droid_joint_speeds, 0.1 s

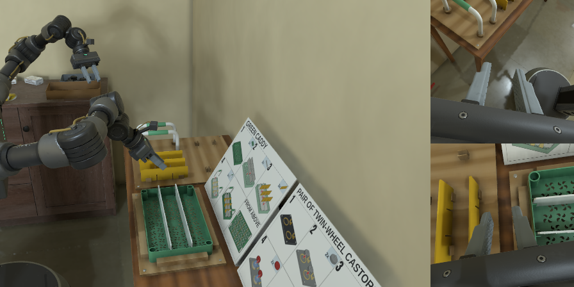R joints 111 39 -95 111 -81 -21 -16, 626 -262 914, 65 -3 -76, -5 -100 0, 27. L joints 123 62 -84 103 -72 42 -100, 493 288 1062, 20 -69 -70, -96 -28 0, 31. Torso joints 528. Base. Camera 290 -1487 1606, 36 82 -44, 92 -39 3

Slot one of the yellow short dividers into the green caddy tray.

[0.32, -0.74, -0.76, -0.49, 0.38, 0.17, 0.51, 0.75, 0.00, -0.01, 0.00, -0.01, -0.01, 0.00, 0.00, 0.72, -0.003, 0.000, 0.000, 0.00]
